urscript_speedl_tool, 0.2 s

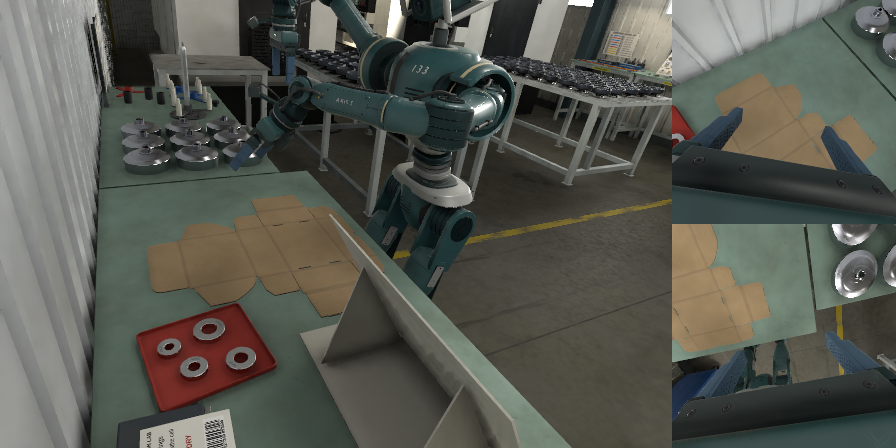R -135 241 1287, 0 100 0, -42 0 91, 110. L -168 364 923, -60 79 12, 31 10 95, 110. Base. Camera 1454, 4 49 87, 100 -9 0

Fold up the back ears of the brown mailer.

speedl(in_tool([0.000, 0.000, 0.000, 0.00, 0.00, 0.00]), a=5) # right
rq_move(0) # right
speedl(in_tool([-0.240, 0.004, 0.044, 0.06, -0.89, -1.14]), a=5) # left
rq_move(0) # left
set_base([0.000, 0.000, 0.00])
